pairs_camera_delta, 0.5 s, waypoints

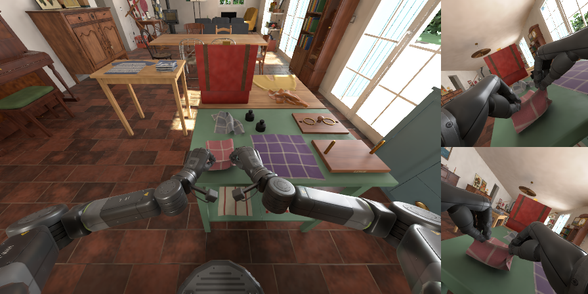R 49 47 566, -37 12 92, -14 -99 7, 0, tips 16 45 125, 21 56 127, 4 51 127, -12 47 122, -28 49 109. L -32 52 568, 35 12 93, -12 99 -8, 0, tips 14 -39 125, 22 -50 126, 4 -50 126, -13 -47 122, -28 -49 110. Base. Head 0 40. Camera 527, 0 -70 -71

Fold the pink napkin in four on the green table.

R: position x=-3 y=-62 z=+35 rotation rx=-21.4 ry=-0.5 rz=-1.9 thumb thumb_x=+1 thumb_y=+21 thumb_z=-8 index index_x=+0 index_y=-14 index_z=-6 middle middle_x=+1 middle_y=-9 middle_z=-5 ring ring_x=+0 ring_y=+1 ring_z=+0 little little_x=+0 little_y=+0 little_z=+0 | L: position x=-2 y=-60 z=+34 rotation rx=-21.4 ry=-0.5 rz=-1.1 thumb thumb_x=+3 thumb_y=-20 thumb_z=-8 index index_x=-2 index_y=+12 index_z=-5 middle middle_x=+1 middle_y=+6 middle_z=-3 little little_x=+0 little_y=+0 little_z=+0 | base forward=+0 left=+0 turn_left=+0.0
